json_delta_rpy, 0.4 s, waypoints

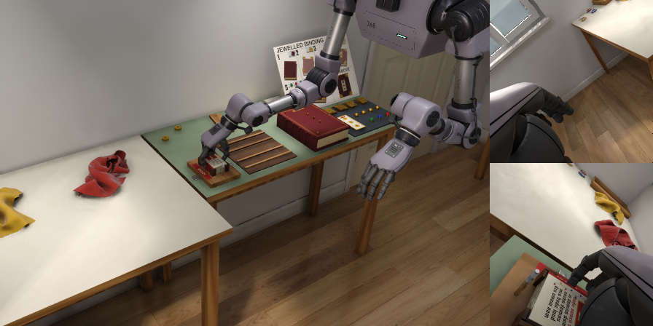R 526 -288 44, 0 -5 -100, 99 -13 1, 41, tips 15 8 120, 24 84 122, 5 43 67, -12 41 59, -27 39 53. L 370 290 237, 0 0 -100, -100 0 0, 96, tips 15 12 123, 26 -105 124, 5 -106 125, -16 -106 122, -40 -102 103. Base. Camera 1342 980 1039, -50 -67 -55, -81 58 4

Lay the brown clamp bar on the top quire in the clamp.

{"right": {"position": {"x": -27.6, "y": -36.3, "z": 62.0}, "rotation": {"roll": 2.9, "pitch": -0.2, "yaw": -0.1}, "grip": 0.44, "thumb": {"thumb_x": 0.1, "thumb_y": -0.7, "thumb_z": -0.1}, "index": {"index_x": 0.0, "index_y": 1.0, "index_z": -0.6}, "middle": {"middle_x": 0.0, "middle_y": 0.1, "middle_z": 7.2}, "ring": {"ring_x": 0.1, "ring_y": -0.8, "ring_z": 6.5}, "little": {"little_x": 0.2, "little_y": -1.5, "little_z": 6.5}}, "left": {"thumb": {"thumb_x": 0.0, "thumb_y": -0.1, "thumb_z": 0.0}}, "base": {"forward": -0.2, "left": 0.0, "turn_left": 0.0}}
